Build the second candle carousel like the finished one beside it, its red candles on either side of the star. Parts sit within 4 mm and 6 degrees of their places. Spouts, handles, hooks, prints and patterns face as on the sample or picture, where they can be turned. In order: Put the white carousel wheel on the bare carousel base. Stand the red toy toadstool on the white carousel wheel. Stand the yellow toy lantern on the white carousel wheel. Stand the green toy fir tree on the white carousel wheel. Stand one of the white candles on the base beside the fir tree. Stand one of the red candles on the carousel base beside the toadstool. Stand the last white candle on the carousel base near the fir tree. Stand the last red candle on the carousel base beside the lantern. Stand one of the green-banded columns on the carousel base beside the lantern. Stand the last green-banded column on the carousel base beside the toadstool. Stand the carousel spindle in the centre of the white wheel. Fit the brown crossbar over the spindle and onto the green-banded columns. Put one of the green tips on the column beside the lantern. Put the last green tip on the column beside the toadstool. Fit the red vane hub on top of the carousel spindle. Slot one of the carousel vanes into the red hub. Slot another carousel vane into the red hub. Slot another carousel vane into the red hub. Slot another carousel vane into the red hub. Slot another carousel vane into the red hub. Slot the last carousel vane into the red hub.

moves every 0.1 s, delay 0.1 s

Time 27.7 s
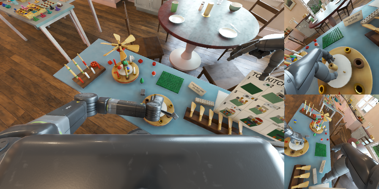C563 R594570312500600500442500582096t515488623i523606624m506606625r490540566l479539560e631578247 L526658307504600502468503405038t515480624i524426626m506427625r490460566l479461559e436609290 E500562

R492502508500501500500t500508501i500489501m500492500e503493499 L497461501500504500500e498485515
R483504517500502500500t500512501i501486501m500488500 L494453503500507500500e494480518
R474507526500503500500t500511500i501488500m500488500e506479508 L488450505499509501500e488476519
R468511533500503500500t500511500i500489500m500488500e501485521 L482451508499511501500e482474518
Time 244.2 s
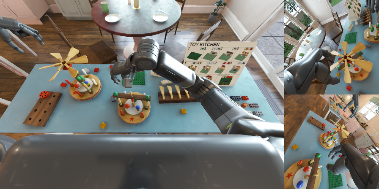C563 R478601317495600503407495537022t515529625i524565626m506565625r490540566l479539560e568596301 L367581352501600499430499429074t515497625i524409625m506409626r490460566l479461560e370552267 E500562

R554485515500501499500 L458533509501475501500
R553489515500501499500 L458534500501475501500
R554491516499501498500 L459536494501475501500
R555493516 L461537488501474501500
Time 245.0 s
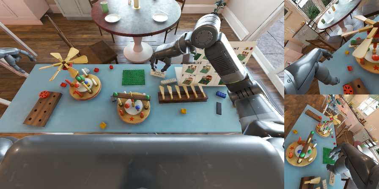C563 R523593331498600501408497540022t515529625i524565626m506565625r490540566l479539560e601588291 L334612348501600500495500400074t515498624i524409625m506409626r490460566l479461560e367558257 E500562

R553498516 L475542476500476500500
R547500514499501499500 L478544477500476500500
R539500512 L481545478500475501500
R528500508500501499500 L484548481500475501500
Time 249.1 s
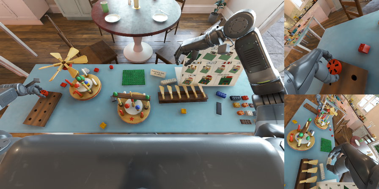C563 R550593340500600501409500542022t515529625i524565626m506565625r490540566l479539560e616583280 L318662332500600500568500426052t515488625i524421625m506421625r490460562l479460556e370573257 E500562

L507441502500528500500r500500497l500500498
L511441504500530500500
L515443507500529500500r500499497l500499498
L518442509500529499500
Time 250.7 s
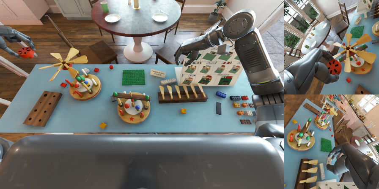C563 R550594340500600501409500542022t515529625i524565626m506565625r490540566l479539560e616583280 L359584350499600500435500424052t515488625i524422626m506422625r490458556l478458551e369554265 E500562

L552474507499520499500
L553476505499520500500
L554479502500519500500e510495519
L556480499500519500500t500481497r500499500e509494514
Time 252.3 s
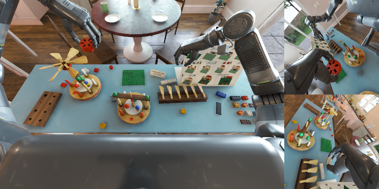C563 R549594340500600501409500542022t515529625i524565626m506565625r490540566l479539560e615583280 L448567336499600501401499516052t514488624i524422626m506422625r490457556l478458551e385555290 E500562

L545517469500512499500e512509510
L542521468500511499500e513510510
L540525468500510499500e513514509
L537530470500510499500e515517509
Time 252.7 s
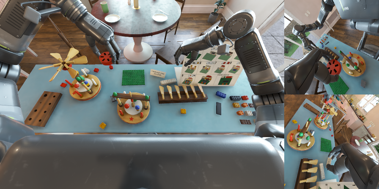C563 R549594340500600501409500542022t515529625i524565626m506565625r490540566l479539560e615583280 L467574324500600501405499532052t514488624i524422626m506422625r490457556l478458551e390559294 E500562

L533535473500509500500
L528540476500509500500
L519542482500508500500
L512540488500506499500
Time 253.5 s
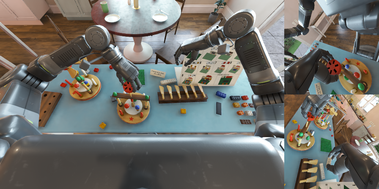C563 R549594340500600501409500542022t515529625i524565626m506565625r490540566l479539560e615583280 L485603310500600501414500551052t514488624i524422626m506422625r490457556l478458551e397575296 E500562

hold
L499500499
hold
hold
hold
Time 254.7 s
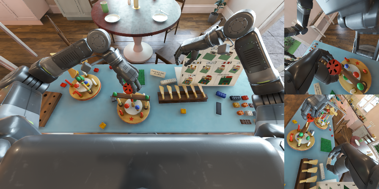C563 R549594340500600501409500542022t515529625i524565626m506565625r490540566l479539560e615583280 L484604310500600501414500551052t515488624i524422626m506422625r490457556l478458551e397576295 E500562

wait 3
L500500498498500500500
L500500498497501500500
L500501499
L500502499499500500500
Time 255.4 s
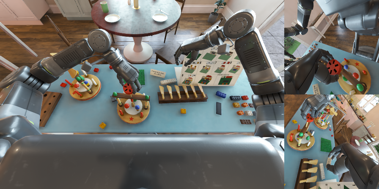C563 R549594340500600501409500542022t515529625i524565626m506565625r490540566l479539560e615583280 L484605309500600498415501552052t515488624i524422626m506422625r490457556l478458551e398576295 E500562

L499503499
L499503499
L499504499
L500504499
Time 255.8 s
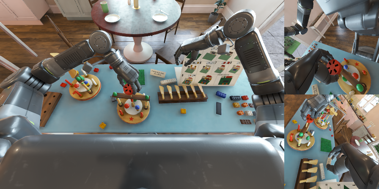C563 R549594340500600501409500542022t515529625i524565626m506565625r490540566l479539560e615583280 L484606309500600497414501552052t515488624i524422626m506422625r490457556l478458551e398577295 E500562

L500503499
L500504499
L500505499
L499506499
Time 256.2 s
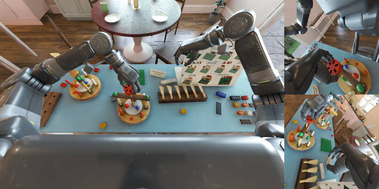C563 R549594340500600501409500542022t515529625i524565626m506565625r490540566l479539560e615583280 L485607310500600497414501552052t515488624i524422625m506422625r490457556l478458551e398577295 E500562

hold
hold
L499503499
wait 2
L499506499
L499508499
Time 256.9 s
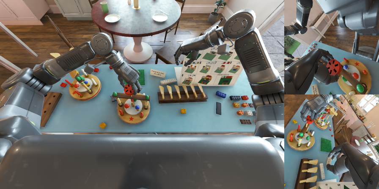C563 R549594340500600501409500542022t515529625i524565626m506565625r490540566l479539560e615583280 L485608310500600497414501552051t515488624i524422625m506422625r490457556l478458551e398578295 E500562

L498510499
L498511499
L498512499
L498511499
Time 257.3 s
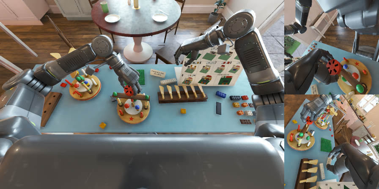C563 R549594340500600501409500542022t515529625i524565626m506565625r490540566l479539560e615583280 L485610310500600497414502552051t515488624i524422625m506422625r490457556l478458551e398579295 E500562

L498509499
hold
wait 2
L499502499t500491500i499505500m500504500
L499500499t500499500i500501500m500501500
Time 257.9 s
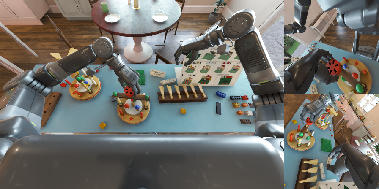C563 R549594340500600501409500542022t515529625i524565626m506565625r490540566l479539560e615583280 L485611310500600497414502552052t515488624i524422625m506422625r490457556l478458551e398579294 E500562

L499500499t500501500i500499500m500499500
Lt500501500i500498500m500498500
Lt500501500i500498500m500498500
Lt500502500i500497500m500497500
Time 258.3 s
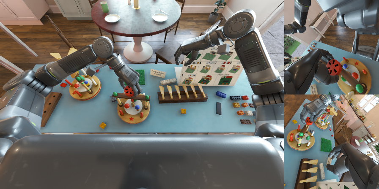C563 R549594340500600501409500542022t515529625i524565626m506565625r490540566l479539560e615583280 L485611310500600497414501552056t515491624i524420626m506420625r490457556l478458551e398579294 E500562

Lt500507500i500491500m500491500r500502503l500501503
Lt500508500i500489500m500489500r500501503
Lt500505501m500492500r500502506l501502506
Lr500501504l500501504
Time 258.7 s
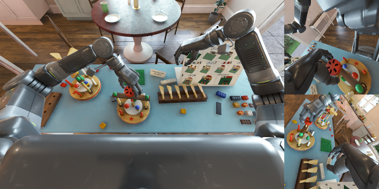C563 R549594340500600501409500542022t515529625i524565626m506565625r490540566l479539560e615583280 L485612310500600497414501552073t515498624i524410626m506410626r490458559l478459553e398579294 E500562

R499501498t500499500 L500497499l500500503
R495509495500498500500 L500488499t500499500r500500502l500500502e499492503
R491520490500495500500 L498477499500498500500r500500502
R487534486500492500500 L488469502500493500500r500500502
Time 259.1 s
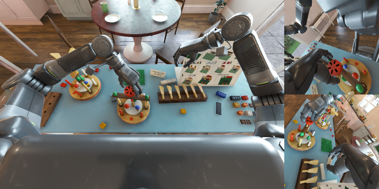C563 R548596339500600501408500540022t515528625i524565626m506565625r490540566l479539560e615584279 L485609310500600497414501551075t515498625i524408626m506409626r490459563l478460558e398578295 E500562

R485546484500489500500 L476467507501488500500r500500502l501500501
R484552484500488500500 L463471512501485500500
R486553486500488500500 L454479515500484500500
R488554488500488500500 L449486517500483500500r500501501l500501501
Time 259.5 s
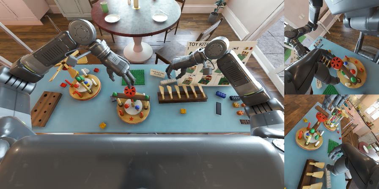C563 R542616333500600501403500525022t515528625i524565626m506565625r490540566l479539560e613591274 L473597314500600498407501536074t515497625i524408626m506408626r490459565l479460559e390571291 E500562

R490554490500488500500 L448490518500482500500
R493555492500488500500 L448493519501482500500
R494555494500488500500 L448495519501483500500e475486467
R497550496500489500500 L449497518500483501500e479486470
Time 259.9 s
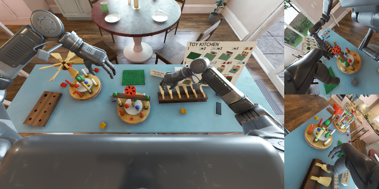C563 R539640329500600500400500508022t515528625i524565626m506565625r490540566l479539560e610599270 L452593322501600499401501511074t515498625i524408626m506408626r490460566l479461560e377566277 E500562

R498545497500490500500 L448498519500483501500e483488472
R499532498501494500500 L449499518501483501500
R500523499501496500500 L448500519501482501500
R501512500 L450501518500483501500
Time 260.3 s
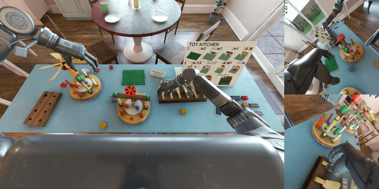C563 R538657328500600500400500496022t515528625i524565626m506565625r490540566l479539560e605605269 L430593329501600499401501485074t515498625i524408626m506408626r490460566l479461560e370561265 E500562

R501505499 L451501518501484500500
R501501499 L457501515501486500500
L465501512500488501500
L475501509500491501500
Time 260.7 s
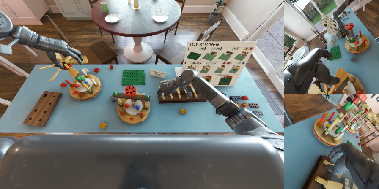C563 R538659328500600500400500495022t515528625i524565626m506565625r490540566l479539560e604605269 L410594337501600500407501464074t515498625i524408626m506408626r490460566l479461560e367559258 E500562

L486500505500495501500
L494499502501497501500
hold
hold
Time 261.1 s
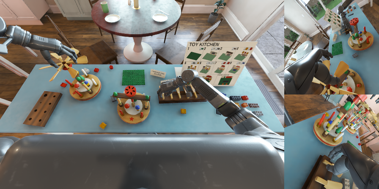C563 R538659328500600500400500495022t515528625i524565626m506565625r490540566l479539560e604605269 L404594339500600500410500457074t515498625i524408626m506408626r490460566l479461560e367558257 E500562

hold
hold
hold
L503499500
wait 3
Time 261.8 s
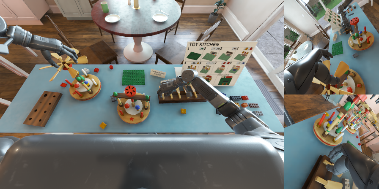C563 R538659328500600500400500495022t515528625i524565626m506565625r490540566l479539560e604605269 L405594339500600500410500457074t515498625i524408626m506408626r490460566l479461560e367559257 E500562

R500504500
R500508500
R501512500
R501513500499500500500t500504500i500496500m500497500
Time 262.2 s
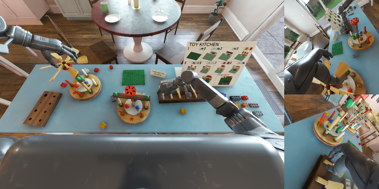C563 R538662328500600500400500495022t515528625i524565626m506565625r490540566l479539560e604606269 L405594339500600501410500457074t515498625i524408626m506408626r490460566l479461560e367559257 E500562

R501510499t500506500i500494500m500495500
R501505499t500506500i500494500m500495500
R501502499t500506500i499493500m500495500
Rt500505500i499493500m500495500
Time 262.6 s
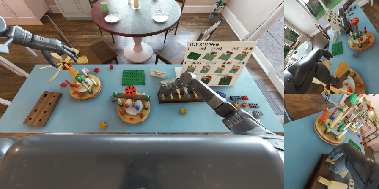C563 R538665328500600499400500495011t515534625i524559626m506560625r490540566l479539560e602607269 L405594339500600500410500457074t515498625i524408626m506408626r490460566l479461560e367559257 E500562

Rt500501500i500498500m500495500
Rt501506498i499495498m500498499
Rt502515495i498492497m500495497r500500498l500500498
Rt502523491i498489495m499492495r500500497
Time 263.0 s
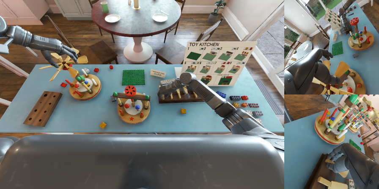C563 R538666328500600500400500495008t515534625i524557626m506558626r490540566l479539560e602607269 L405594339500600500410500457074t515498625i524408626m506408626r490460566l479461560e367559257 E500562

Rt502524491i498488495m499491495r500500497l501500497
R501499500r500500497
Rt503522491r500500497l501501498
Rr500500497l500500498
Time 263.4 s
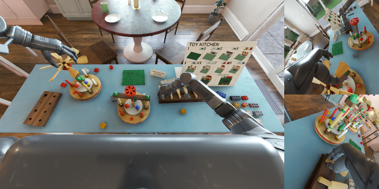C563 R538666328500600499400500495007t515536625i525557626m506558625r490540562l479539556e602607269 L405594339500600500410500457074t515498625i524408626m506408626r490460566l479461560e367559257 E500562

hold
R500499501m499490495r500500497l500500498
hold
Rr500501498l500501498
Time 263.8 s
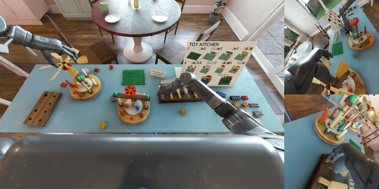C563 R538666329500600500400500495006t515536624i525557626m506558625r490540559l479540554e602607269 L405594339500600500410500457074t515498625i524408626m506408626r490460566l479461560e367559257 E500562

hold
hold
R501488499r499501499l500501499
R500475499501499500500
R498461499501498500500
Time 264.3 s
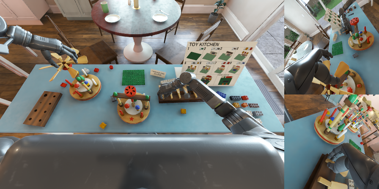C563 R538664328500600500400500495006t515536624i525557626m506558625r490541557l478541552e603607269 L405594339500600500410500457074t515498625i524408626m506408626r490460566l479461560e367559257 E500562

R494453498501496500500r500501499l500501499
R489448497501496500500
R484448495501496500500
R479449494501495500500
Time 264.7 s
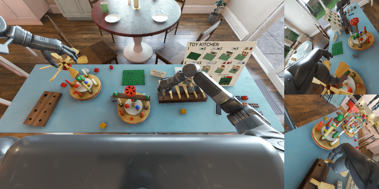C563 R535646328500600502400500490006t515536624i525557626m506558625r490542556l478542551e605602272 L405594339500600500410500457074t515498625i524408626m506408626r490460566l479461560e367559257 E500562

R475452493501495500500
R470455492501496500500
R466457492502496500500
R464460491502496500500
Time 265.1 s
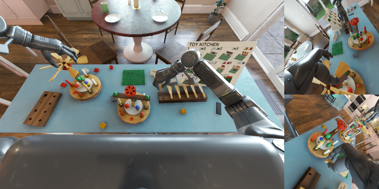C563 R525625325500600504401501484006t515536624i525557626m506558625r490542556l478542551e602599281 L405594339500600500410500457074t515498625i524408626m506408626r490460566l479461560e367559257 E500562

R461462490501496500500
R459465490501495500500
R457468490501495500500
R455471489502496500500i497487495r500501500
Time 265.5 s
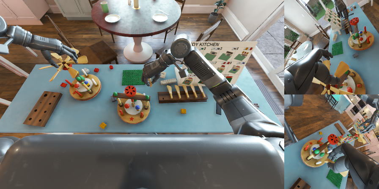C563 R508610322501600506403502478006t515536624i525557626m506558625r490542556l478542551e590595293 L405594339500600500410500457074t515498625i524408626m506408626r490460566l479461560e367559257 E500562

R454476488502496501500
R458484489501496501500
R464491491501497500500e470491514
R477500493501498500500e485492509
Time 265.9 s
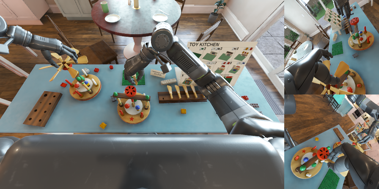C563 R490600317500600508404502472006t515536624i525557626m506558625r490543556l478542551e574591302 L405594339500600500410500457074t515498625i524408626m506408626r490460566l479461560e367559257 E500562

R490507496e498496503
R498508498
R501504499
R502502499
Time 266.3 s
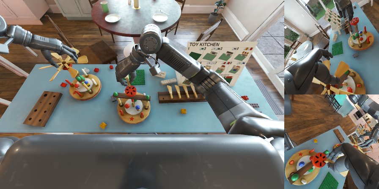C563 R483602316500600509405503470006t515536624i525557626m506558625r490543556l478542551e571589304 L405594339500600500410500457074t515498625i524408626m506408626r490460566l479461560e367558257 E500562

hold
hold
hold
R501499499
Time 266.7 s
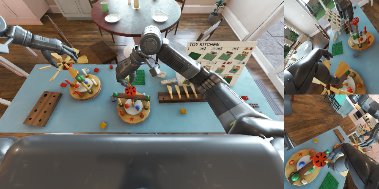C563 R483603316500600509405503470006t515536624i525557626m506558625r490543556l478542551e571589304 L405594339500600500410500457074t515498625i524408626m506408626r490460566l479461560e367559257 E500562

hold
hold
hold
hold
R501499498
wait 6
R502500500496502502500
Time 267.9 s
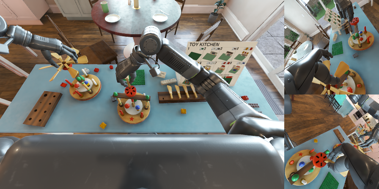C563 R483603316500600509405503470006t515536624i525557626m506558625r490543556l478542551e571589304 L405594339500600500410500457074t515498625i524408626m506408626r490460566l479461560e367558257 E500562

R503501501493504504500
R503502501494504504500
R502502500
R501502499
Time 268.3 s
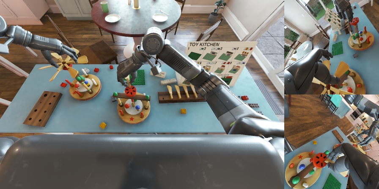C563 R483603316496600502404497474006t515536624i525557626m506558625r490543556l478542551e572591303 L405594339500600500410500457074t515498625i524408626m506408626r490460566l479461560e367559257 E500562

R500502499
R500503499i496486495
hold
R501502499
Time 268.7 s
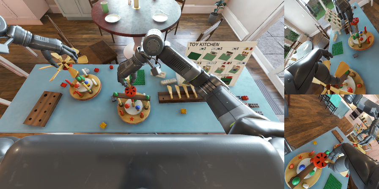C563 R483605316496600502403497474006t514536624i524556626m506558625r490543556l478542551e573592302 L405594339500600500410500457074t515498625i524408626m506408626r490460566l479461560e367559257 E500562

R502501499
hold
hold
R501502499
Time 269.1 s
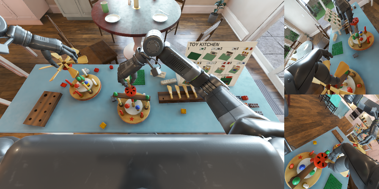C563 R483605316496600502403497474006t514536624i523557626m505558625r490543556l478542551e573592302 L405594339500600500410500457074t515498625i524408626m506408626r490460566l479461560e367559257 E500562

R501504499
hold
hold
hold
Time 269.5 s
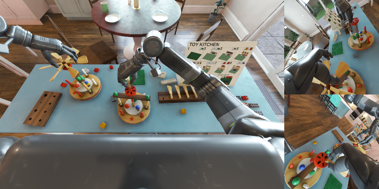C563 R483606316496600502403496474006t514536624i523556626m505558625r490543556l478542551e573593302 L405594339500600500410500457074t515498625i524408626m506408626r490460566l479461560e367559257 E500562

R501503499499499500500
R502505499
R502507499
R502508499
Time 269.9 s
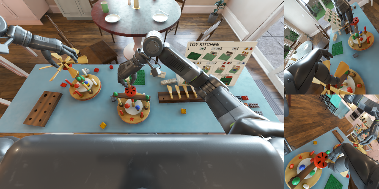C563 R483606316496600501404496473006t514536624i523556626m505558625r490543556l478542551e573593302 L405594339500600500410500457074t515498625i524408626m506408626r490460566l479461560e367559257 E500562

hold
hold
hold
R501502498t502511497i499493498m500495498
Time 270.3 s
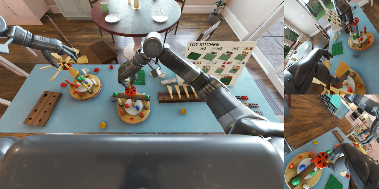C563 R483607316495600501404496473006t513536624i523556626m505558625r490543556l478542551e573593301 L405594339500600501410500457074t515498625i524408626m506408626r490460566l479461560e367559257 E500562

R500499499t500500501i500499500m500499500
R499498502t500499500i500501500m500501500
R500498505500501500500t500499500i500502500m500502500
R502498504500506500500t500499499i500502500m500502500
